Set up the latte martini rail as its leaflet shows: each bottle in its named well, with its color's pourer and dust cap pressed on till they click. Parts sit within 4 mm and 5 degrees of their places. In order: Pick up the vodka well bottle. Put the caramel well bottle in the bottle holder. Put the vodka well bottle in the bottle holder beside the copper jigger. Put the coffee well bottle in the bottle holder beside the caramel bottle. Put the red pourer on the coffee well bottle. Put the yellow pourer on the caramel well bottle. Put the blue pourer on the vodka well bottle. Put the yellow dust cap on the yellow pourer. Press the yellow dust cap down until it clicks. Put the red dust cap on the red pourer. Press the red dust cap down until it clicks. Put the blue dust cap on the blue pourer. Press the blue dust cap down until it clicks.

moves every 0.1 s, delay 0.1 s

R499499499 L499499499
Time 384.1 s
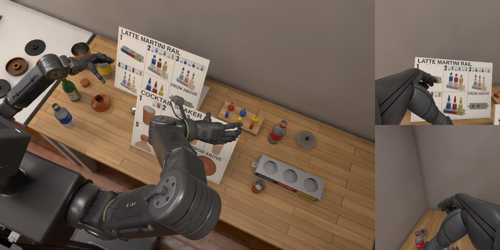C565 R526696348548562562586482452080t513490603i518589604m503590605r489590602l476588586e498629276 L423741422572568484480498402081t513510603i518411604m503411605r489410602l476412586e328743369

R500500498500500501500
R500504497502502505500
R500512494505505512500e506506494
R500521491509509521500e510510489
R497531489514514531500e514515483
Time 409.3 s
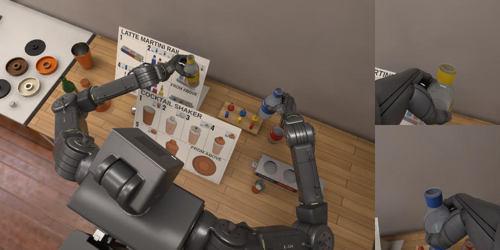C565 R571725380445564554571500571048t512514604i517574607m503575606r489574602l477574592e585726270 L504732418582558500500500400048t512491605i517431605m503429605r490431602l477434592e397730374

B512466478
Lt503468492r500505500 B515454470
B517446465
B518443463
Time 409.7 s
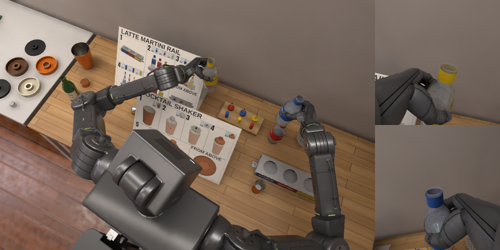C565 R591725370450564557575500566048t512514604i517574607m503575606r489574602l477574592e596726260 L527732413582557494493500400048t512491605i517431605m503429605r489431602l477434592e416731375

B517446465
B515454471
B511467478
L493498502 B506482488
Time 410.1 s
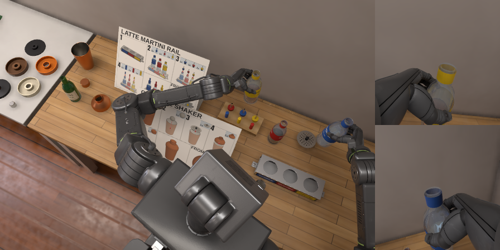C565 R623725351455564562581500559048t512514604i517574607m503575606r489574602l477574592e617726242 L562732400581558487484500401048t513491605i517431605m503429605r489431602l477434592e447730374

hold
hold
hold
hold
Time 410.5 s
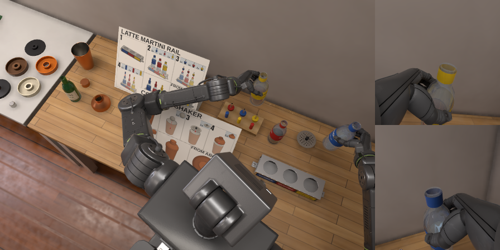C565 R624724350456564563582500558048t512514604i517574607m503575606r489574602l477574592e621726238 L565732399581557486483500402048t513491605i517431605m503429605r489431602l477434592e453730373

hold
hold
hold
hold
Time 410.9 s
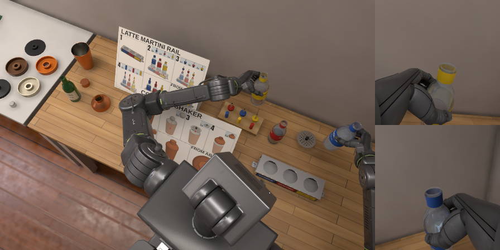C565 R626725349456564563582500557048t512514604i517574607m503575606r489574602l477574592e621726238 L566732398581557486483500402048t513491605i517431605m503429605r489431602l477434592e454730373

L498498499
L505498495
L515498489
L527499481
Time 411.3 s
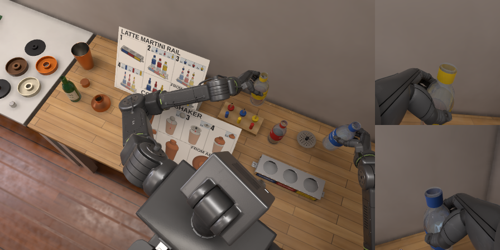C565 R625725350456564563582500557048t512514604i517574607m503575606r489574602l477574592e621726238 L566732398581557486483500402048t513491605i517431605m503429605r489431602l477434592e455731373

Rt502528492 L538499474
L547499468
L553499463e561514491
L556500459e563512488
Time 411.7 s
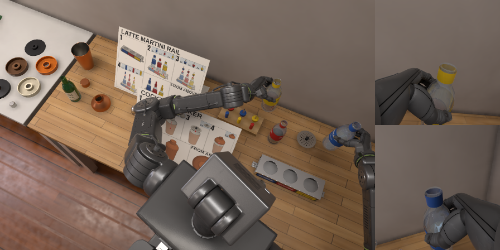C565 R625725350456564563582500557048t513514604i517574607m503575606r489573602l477574592e621726238 L579732391581557486483500402048t513491605i517431605m503429605r489431602l477434592e466735372

L555503455e562511484
L550508451e556512479
L542513446e548514474
L531519442e537517471
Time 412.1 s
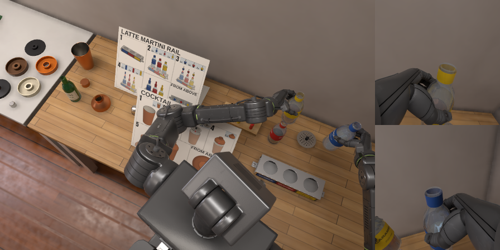C565 R625725349456564563582500557048t513514604i517574607m503575606r489573602l477574592e621726238 L596734378581558486483500402048t513491605i517431605m503429605r489431602l477434592e485739368

L520525439e526520468
L508531438e514523468
L498534439e504524467
L493538440e498524467
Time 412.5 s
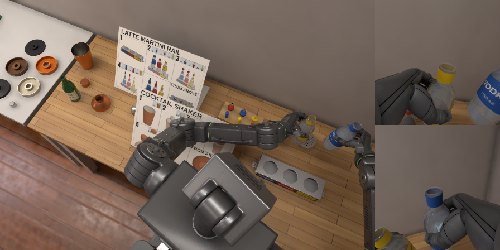C565 R625725349456564563582500557048t513514604i517574607m503575606r489573602l477574592e621726238 L603742359581558486483500401048t513491605i517431605m503429605r489431602l477434592e495745359

L492539442500500501500e497523467
L500541444e504520465
L510541447500500502500e513515464
L526539453500501503500e526508465
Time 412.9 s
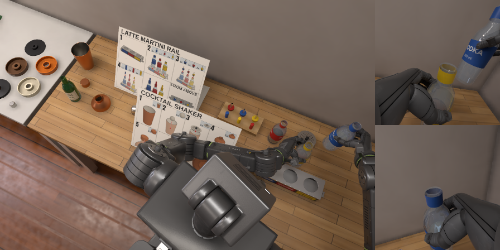C565 R625725349456564563582500557048t513514604i517574607m503575606r489573602l477574592e621726238 L603755342580558486483500401048t513491605i517431605m503429605r489431602l477434592e495753348

L538535461500501504500e537499468
L546529471501500504500e546487478
L547522481501500504500e549477489
L540514490501500503500e545472498
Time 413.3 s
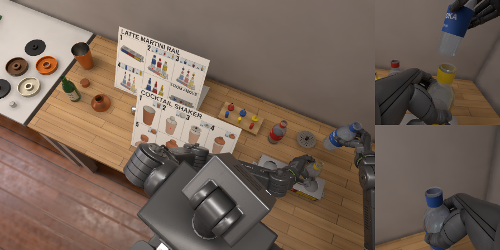C565 R626725349456564563582500557048t513514604i517574607m503575606r489573602l477574592e621726238 L615766330578561486483500401048t513491605i517431605m503429605r489431602l477434592e504754338

L530508496e536474503
L518503499e524481503
L508500500500500501500
hold
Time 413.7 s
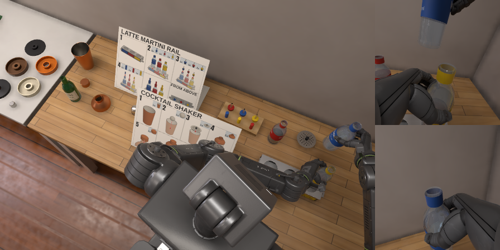C565 R626725349456564563582500557048t513514604i517574607m503575606r489573602l477574592e621726238 L625770328576563487483500402048t513491605i517431605m503429605r489431602l477434592e516746338

hold
Lt501468492m502511499
hold
L498499500
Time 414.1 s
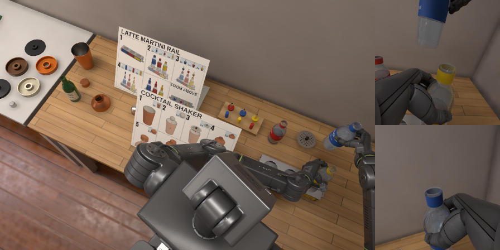C565 R625725349456564563582500557048t513514604i517574607m503575606r489573602l477574592e621726238 L626770328576564487483500402048t513491605i517431605m503429605r489431602l477434592e518745338

L496503497e502497503
L494508495500500501500e503496505
L493512494e504495506
L494513495e504495504
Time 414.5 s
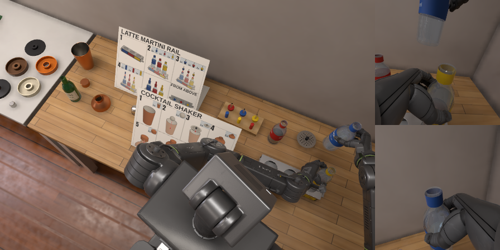C565 R625725349456564563582500557048t513514604i517574607m503575606r489573602l477574592e621726238 L625772327576564487483500401048t512491605i518431605m504429606r489431602l477434592e518745339

L496513497e504495503
L497513498e504496502
L498512499e503498500
L498511500e502499498
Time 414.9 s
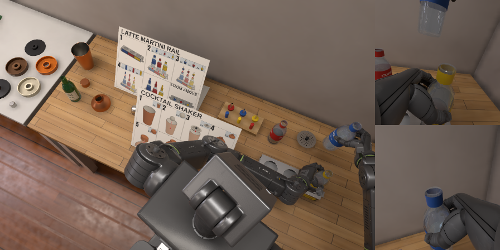C565 R625725349456564563582500557048t513514604i517574607m503575606r489573602l477574592e621726238 L624777326575564487483500401048t512491605i518431605m504429606r489431602l477434592e519743340

L498507500e501500498
hold
hold
L498499500
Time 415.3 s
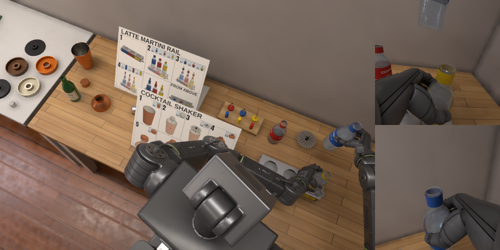C565 R625725349456564563582500557048t513514604i517574607m503575606r489573602l477574592e621726238 L624779326575564487483500402048t512491605i518431605m504429606r489431602l477434592e519744340

hold
hold
L497505500t503468492m500511498
L497511500
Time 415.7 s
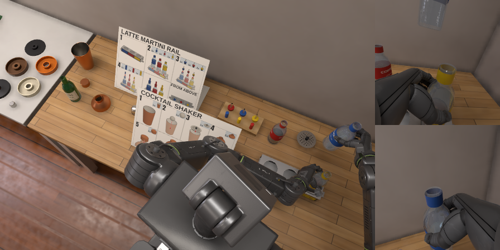C565 R625725349456564563582500557048t513514604i517574607m503575606r489573602l477574592e621726238 L624779326575564487483500402048t512491605i518431605m504429606r489431602l477434592e519744340

L497515500
L497515499
L497513499
L497510499
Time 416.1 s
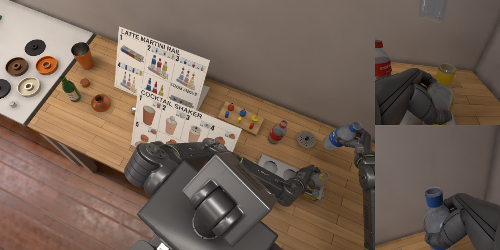C565 R625725349456564563582500557048t513514604i517574607m503575606r489573602l477574592e621726238 L624784326575564487483500402048t513491605i518431605m503429606r489431602l477434592e518745338

L498505500
L499502500t502475495i499513498m501508498r501504500
Lt500491500i500504500m500503500r500501500
Lt499500500i500499500m500499500r500499500l500499500
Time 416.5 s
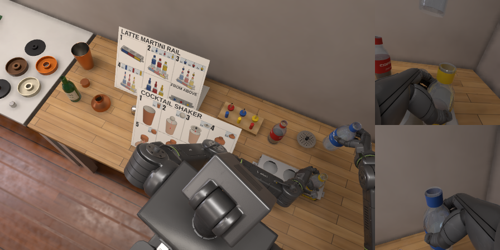C565 R625725349456564563582500557048t513514604i517574607m503575606r489573602l477574592e621726238 L624786326575564487483500402048t513491605i517431605m504430605r489432602l477434592e518745337

Lt499501500i500499500m500498500r500498500l500498500
Lt499501500i500498500m500498500r500497500l500497500
Lt500502500i500498500m500497500r500497500l500497500
Lt500506499i500494500m500495500r500494500l500494500
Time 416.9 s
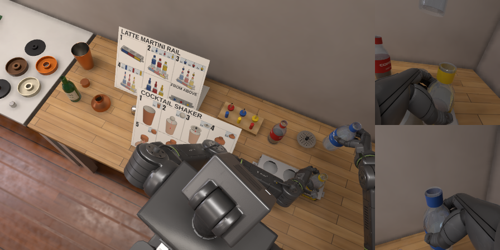C565 R625725349456564563582500557048t513514604i517574607m503575606r489573602l477574592e621726238 L624787326575564487483500402053t513494605i518428605m504427606r489429602l477432592e518745337

Lt500510499i500490500m500490500r500490500l500491498
Lt500508500i500493500m500493500r500492500l501491498
Lt500504500m500497500
hold
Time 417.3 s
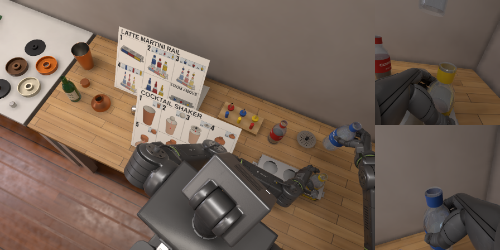C565 R625725349456564563582500557048t513514604i517574607m503575606r489573602l477574592e621726238 L624787326575564487483500402071t513503604i518420605m503419606r489420602l477422591e518745337

Lt500499500l500498499
Lt500499500
hold
hold
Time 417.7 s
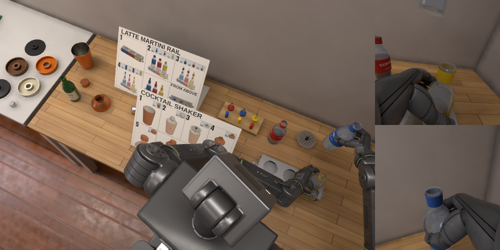C565 R625725349456564563582500557048t513514604i517574607m503575606r489573602l477574592e621726238 L624787326575564487483500402070t513502604i518420605m503419606r489419602l477421590e518745337

L490495501
Rt501527493 L481491503e487503515
L468485506e477505525
L459481509t500503500i500497500m500498499r500497500l499495498e470505531
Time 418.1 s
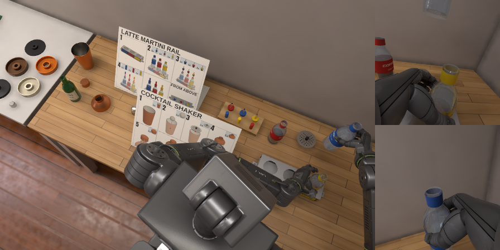C565 R626725349456564563582500557048t513514604i517574607m503575606r489573602l477574592e621726238 L621785326575564487483500401070t513502604i518420605m503419606r489419602l477421590e517746338

L456476516t500508499i500493499m500492499r500492500l500494497e466502535
L458472525t500508499i500493499m500491500r500491500l500494497e465498538
L464466538i500494499l499494497e467491542
L470461548500501500500e467484545
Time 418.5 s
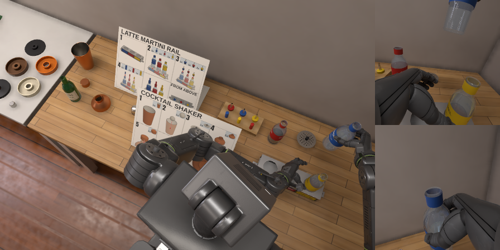C565 R625725349456564563582500558048t513514605i517574607m503575606r489573602l477574592e621726238 L608778331575564487483500401081t513509604i518413604m503412605r489411603l478417588e507747348

L473455551500504500500e467477547
R498499500 L474449550500506500500l500498499e466471548
R493505499 L473444546500508499500e465466547
R486512499500502499500 L472440542500510499500e464462545
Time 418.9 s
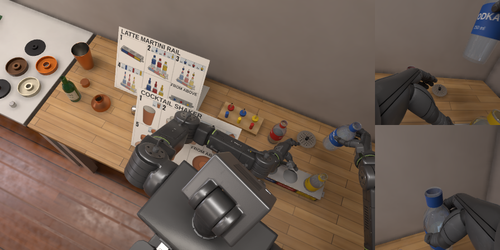C565 R625725349456564563582500557048t513514605i517574607m503575606r489573602l477574592e621726238 L600765347575565484479500402081t513510603i518411604m503410605r489410602l476412586e496741362

R476523498499503499500 L471439540500511499500e463458542
R467533498499504499500 L471439539500512500500
R459542497498505499500 L469441542501513500500
R454548497498505498500 L468445545501513500500
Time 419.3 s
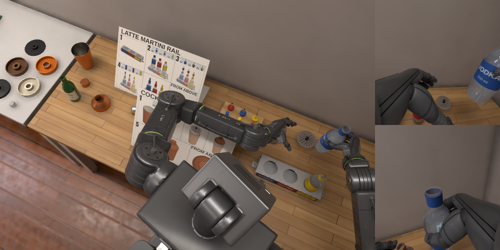C565 R619733349458565563584500555048t513514605i518574607m503575606r489573602l477574592e618729237 L591746359573564476468500405081t513510603i518411604m503410605r489410602l477412586e484729376

R451551497498506498500 L466453551500514500500e447450524
R450552497498506498500 L464461555500515500500e444449518
R450553497499506498500 L462472560500516500500
R451552496499506498500 L461482563500516499500
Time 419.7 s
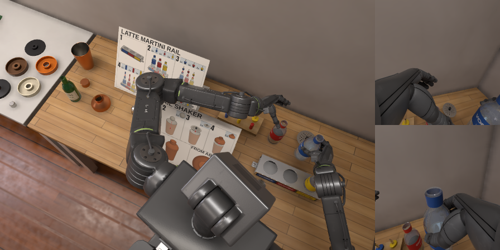C565 R604749348464567565587499549048t513514605i518574607m503575606r489573602l477573592e610740236 L581733374567565465454500411081t513510603i518411604m503410605r489410602l477412586e469714384

R454550496499505499500 L463492562500515499500
R457545496498505499500 L466499558500513498500
R466536497 L473502547500510498500
R475527497499503499500 L480503535500507498500
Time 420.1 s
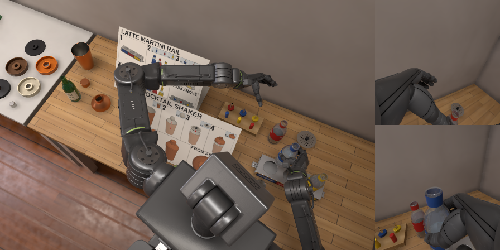C565 R591765347469569566590499544048t513514605i517574607m503575606r489573602l477573592e597752235 L569731392561565454440500420081t513510603i518411604m503410605r489410602l477412586e454703385

R485516498 L488502521500504499500
Re495503501
L498500502
hold
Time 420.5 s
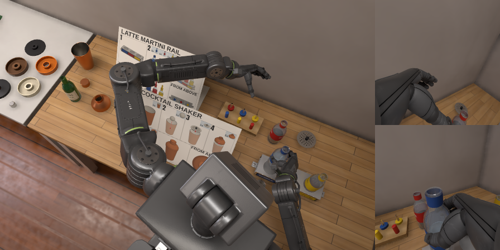C565 R586770347470569566590498543048t513514605i518574607m503575606r489573602l477573592e590756234 L565731400560564451436501423081t513510603i518411604m503410605r489410602l477412586e451702384

hold
hold
hold
hold
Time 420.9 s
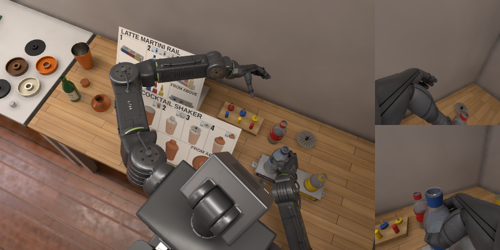C565 R586770347470569566590498543048t513514605i518574607m503575606r489573602l477573592e591756234 L565732400559564451436500423081t513510603i518411604m503410605r489410602l477412586e451702384

L501500497
hold
L501500497
hold
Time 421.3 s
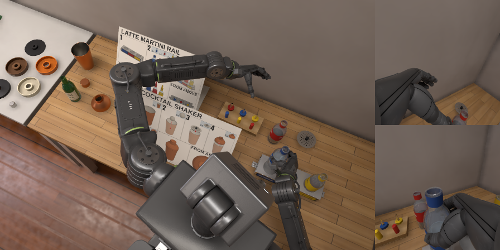C565 R586770347470569566590498543048t513514605i518574607m503575606r489573602l477573592e591755234 L565732399559564451436500423081t513510603i518411604m503410605r489410602l477412586e451702384

hold
R497503495499500500500
R495508493
R494512492
